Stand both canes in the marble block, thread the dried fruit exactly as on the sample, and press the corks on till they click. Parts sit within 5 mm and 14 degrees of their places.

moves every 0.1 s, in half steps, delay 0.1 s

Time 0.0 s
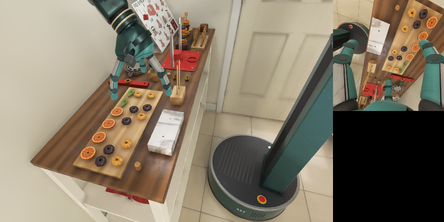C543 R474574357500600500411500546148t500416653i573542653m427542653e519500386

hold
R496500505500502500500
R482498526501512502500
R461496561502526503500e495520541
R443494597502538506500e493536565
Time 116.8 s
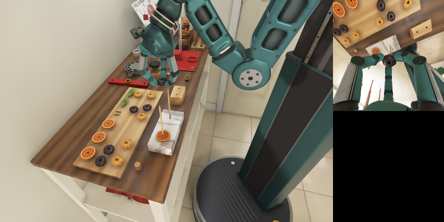C543 R490578366499600500595501532030t500478652i521512652m479512652e550568357

R515508496
R506510498
R503514500
R500520500
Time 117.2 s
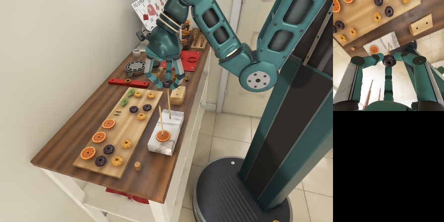C543 R492580366500600500595500532030t500478652i521512652m479512652e554568356

R500524500
R500534500
R500546500
R500560500
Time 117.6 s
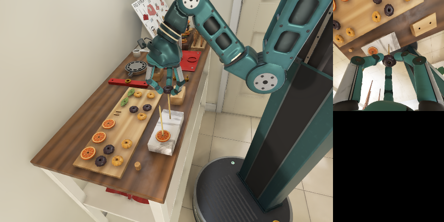C543 R492588366500600500595500532030t500478652i521512652m479512652e559569354

R500572500
R502574499
R502568499
R500550500i494496498m506495498
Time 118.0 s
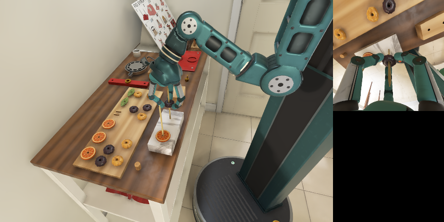C543 R492603366500600500595500532030t500478652i521512652m479512652e567569351

R500532500i494496498m506495498
R500516500i494496498m506495498
R500506500i494496498m507495497
Ri494496498m507495497
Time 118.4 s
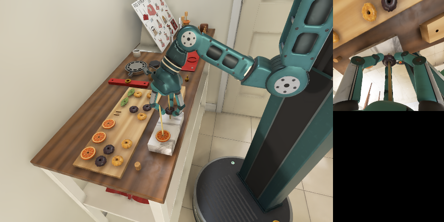C543 R492608366500600500595500532031t500478652i521512652m479512652e568569351

Ri494496498m506495497
Rt500504498i495497498m505496498
R500498500t500501499i498499499m502499499
R500494500t500499500i501500500m499500500
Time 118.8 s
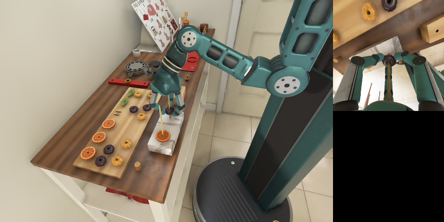C543 R492608366500600500595501532031t500478652i522512652m479512652e569569351

R500484500t500499500i501501500m499501500
R500468500t500498500i502501500m498501500
R500446500t500497500i502501500m498501500
R500426500t500493500i505503500m495503500
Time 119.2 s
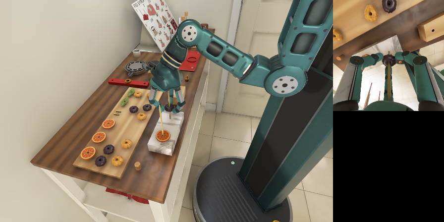C543 R492601366499600500595501532036t500476652i523514652m476514652e566569352

R498412501t500488500i509505500m491505500
R495410506t500487500i510506500m490506500
R479426526500498497500t500490500
R462448543500496497500
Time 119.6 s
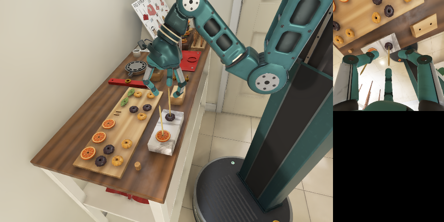C543 R490583368499600500595501532059t500462652i533519652m467519652e554568356

R448480561500496500500
R439510573500494500500
R439536573500494500500
R445552566500496500500
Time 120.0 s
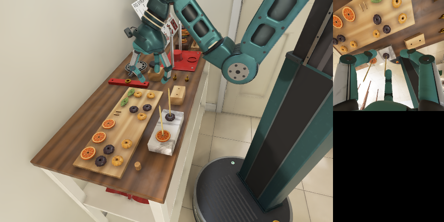C543 R478583382500600500593500536063t500460652i534520652m465520652e542565364

R448562564501496502500
R448568561501494502500
R448570561
R450568560501496502500
